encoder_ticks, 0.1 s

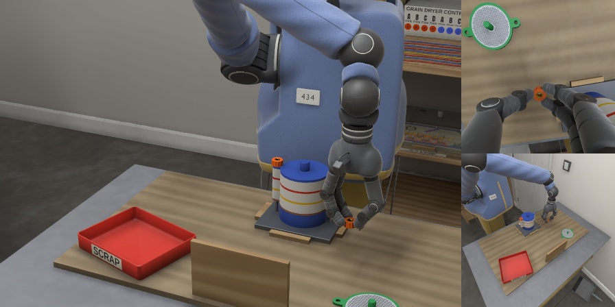R joints 133 7 -122 103 -56 36 -58, 700 91 112, 0 0 -100, -47 -89 0, 13, tips 0 -19 176, 15 17 178, -15 17 178. Torso joints 449. Base. Camera 2094 103 874, -90 -17 -41, -18 98 -1
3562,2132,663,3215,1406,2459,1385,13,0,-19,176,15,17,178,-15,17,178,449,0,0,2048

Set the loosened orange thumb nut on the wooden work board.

3512,2136,689,3200,1370,2417,1650,0,0,-4,170,15,7,174,-15,5,173,448,0,0,2048
